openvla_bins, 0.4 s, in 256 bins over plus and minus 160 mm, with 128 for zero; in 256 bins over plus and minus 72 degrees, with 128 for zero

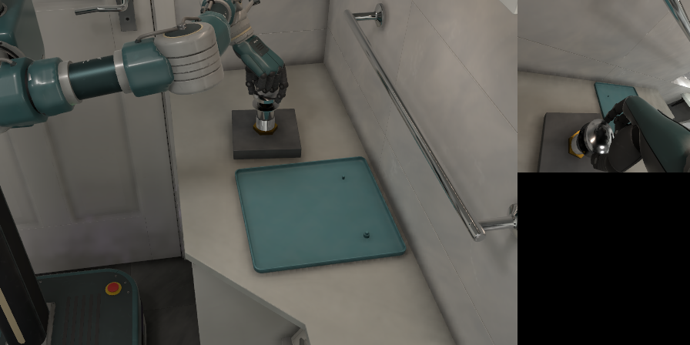R 17 -178 1308, -1 74 67, 86 35 -37, 33, tips 11 13 124, 13 78 125, 6 45 63, -10 43 56, -22 41 51. Base. Camera 879, 1 -74 -67

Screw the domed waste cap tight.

128 129 127 128 125 125 49 128 128 128 128 128 128 128 128 128 128 128 128 128 128 128 128 128 128
